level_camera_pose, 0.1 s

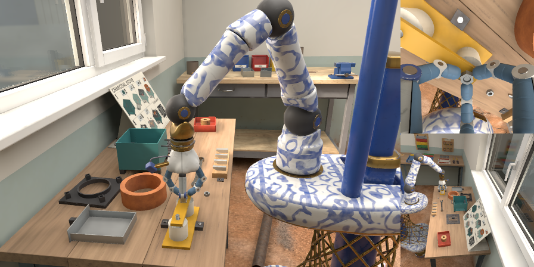R -54 460 717, 0 100 0, 1 0 100, 19, tips 0 -19 131, 15 8 131, -15 8 132. Base. Camera 523, -1 36 93, 100 2 0
R486615429500600500501500600019t500500500i500500500m500500500 B500500500

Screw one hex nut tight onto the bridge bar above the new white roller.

R486615429500600500452500588020m501500500
